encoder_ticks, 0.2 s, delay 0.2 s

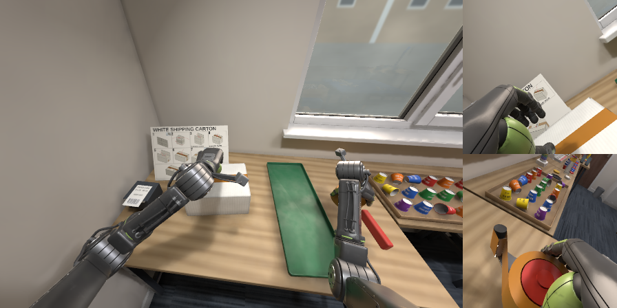R joints 26 16 19 95 -28 -100 69, 469 -522 135, 23 -4 -97, -16 -99 0, 96, tips 15 -10 123, 22 110 123, 5 107 125, -12 104 123, -28 101 104. L joints 48 14 -51 119 2 -91 48, 519 4 283, 44 -8 -89, -88 15 -45, 38, tips 15 -20 124, 21 -73 125, 4 -73 125, -13 -74 121, -27 -76 109. Torso joints 462. Base. Head -5 38. Camera 110 -9 664, 79 -6 -61, -8 -100 0
2340,2234,2270,3125,1734,905,2838,96,15,-10,123,22,110,123,5,107,125,-12,104,123,-28,101,104,2592,2213,1470,3402,2075,1015,2596,38,15,-20,124,21,-73,125,4,-73,125,-13,-74,121,-27,-76,109,462,0,0,2048,1995,2478

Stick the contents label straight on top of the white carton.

2342,2232,2265,3130,1730,898,2837,88,13,12,125,20,72,129,6,94,126,-10,96,124,-28,101,104,2590,2218,1474,3405,2078,1017,2595,38,15,-20,125,21,-74,125,4,-73,126,-13,-74,121,-27,-75,109,462,-8,-90,2062,1994,2478
